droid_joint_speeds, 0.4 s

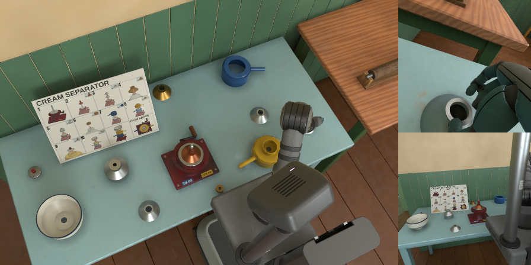R joints 25 37 -21 126 45 -20 29, 326 -354 750, 38 -12 -92, -31 -95 0, 23, tips 14 15 90, 14 64 91, 5 37 62. Torso joints 481. Base. Camera -134 460 2266, 36 -22 -91, -42 -91 5

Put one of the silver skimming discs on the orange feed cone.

[0.01, 0.01, 0.01, 0.00, -0.01, -0.01, 0.01, 0.79, 0.000, 0.003, 0.000, 0.000, -0.018, 0.000, 0.000, 0.000, 0.000, 0.000, 0.000, 0.000, 0.000]
